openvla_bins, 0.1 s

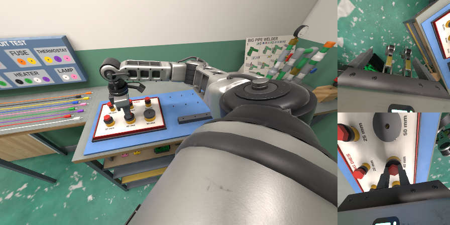R -188 4 522, 0 70 72, 31 68 -66, 24. L -338 109 115, 0 70 72, 60 -58 56, 110. Base. Head -53 46. Camera 1216, 0 -70 -72

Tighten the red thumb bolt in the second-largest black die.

128 128 128 128 156 157 0 128 128 128 128 128 128 255 128 128 128 128 128
